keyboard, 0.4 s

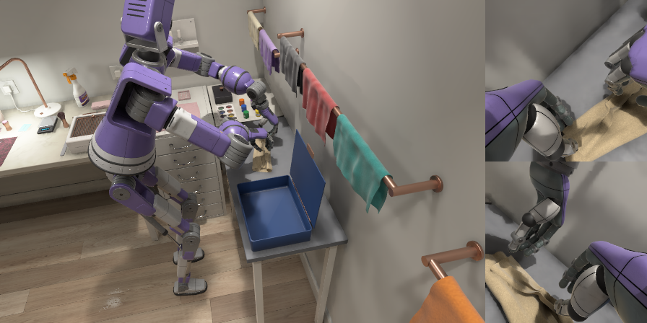R 33 965 1205, 27 96 5, 91 -27 33, 18, tips 15 30 124, 21 63 126, 4 64 126, -13 64 122. L 44 975 1313, -34 94 -6, -94 -34 9, 22, tips 15 -29 125, 21 -66 126, 4 -65 126, -12 -66 121. Base. Camera 1757, -4 65 76, 100 6 0

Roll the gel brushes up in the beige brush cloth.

R> d6 r8 s24 k3 q3 j13 x1 L> s1 l1
